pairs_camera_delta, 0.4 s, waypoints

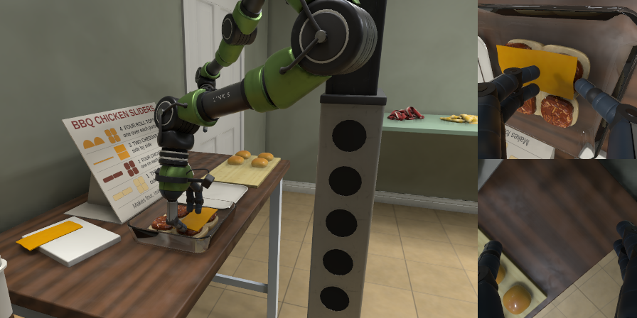R -175 -137 1436, -28 96 3, -52 -18 84, 126, tips 0 -75 146, 12 74 147, -12 74 147. L -117 132 773, 14 79 59, -33 60 -73, 40, tips 0 29 146, 12 -28 146, -12 -28 147. Base. Camera 401, 0 -96 -27

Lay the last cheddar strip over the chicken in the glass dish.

R: position x=-1 y=+0 z=+1 | L: position x=-9 y=-41 z=-25 rotation rx=-0.5 ry=+0.0 rz=+0.5 grip=+1 thumb thumb_x=+0 thumb_y=+0 thumb_z=+0 index index_x=+0 index_y=+1 index_z=+0 middle middle_x=+0 middle_y=+0 middle_z=+0 | base forward=+0 left=+0 turn_left=+0.0
